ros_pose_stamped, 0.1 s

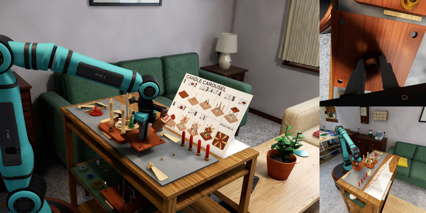R 503 -215 86, 0 10 -99, 93 36 3, 24. Base. Camera -205 -1133 675, 61 70 -36, 77 -64 4
pose: {position: {x: 0.5029, y: -0.2150, z: 0.0863}, orientation: {x: -0.563, y: -0.825, z: -0.041, w: 0.030}}
gripper: {position: 0.0236}
base: {forward: 0.0000, left: 0.0000, turn_left: 0.000}

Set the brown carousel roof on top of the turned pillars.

pose: {position: {x: 0.5124, y: -0.1863, z: 0.1515}, orientation: {x: -0.564, y: -0.825, z: -0.035, w: 0.025}}
gripper: {position: 0.0106}
base: {forward: 0.0001, left: 0.0001, turn_left: 0.000}
